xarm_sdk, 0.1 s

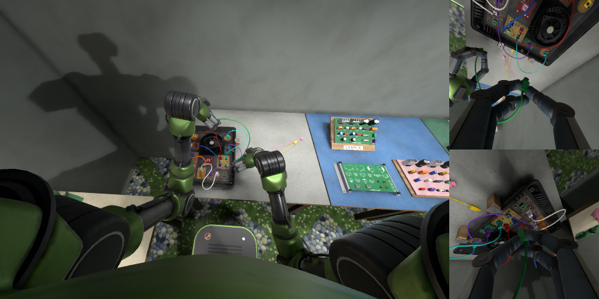R 422 -27 159, 14 60 -79, -84 50 23, 0, tips 0 -11 146, 12 9 143, -12 -3 137. L 536 68 303, 22 -46 -86, 91 42 0, 0, tips 0 9 146, 12 -11 145, -12 1 139. Base. Camera 101 4 802, 52 3 -85, 6 -100 0
right.set_servo_cartesian([421.9, -26.6, 158.8, 163.6, 34.6, -130.3])
right.set_gripper_position(0)
right.move_thumb(0.0, -10.9, 146.4)
right.move_index(11.5, 9.3, 142.9)
right.move_middle(-11.5, -2.7, 137.3)
left.set_servo_cartesian([536.2, 68.5, 302.9, 179.9, 30.8, 114.7])
left.set_gripper_position(0)
left.move_thumb(0.0, 9.3, 146.4)
left.move_index(11.5, -11.4, 144.8)
left.move_middle(-11.5, 1.4, 138.6)
base.move(0.0, 0.0, 0.0)

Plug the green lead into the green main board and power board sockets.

right.set_servo_cartesian([418.8, 10.6, 98.7, 163.5, 36.8, -129.3])
right.move_thumb(0.0, 10.0, 136.3)
right.move_index(11.5, -14.8, 128.9)
right.move_middle(-11.5, -5.2, 135.9)
left.set_servo_cartesian([525.8, 113.2, 282.1, 189.3, 32.7, 124.4])
left.move_thumb(0.0, -10.6, 137.0)
left.move_index(11.5, 13.7, 130.8)
left.move_middle(-11.5, 5.6, 136.2)
base.move(0.0, 0.1, 0.0)
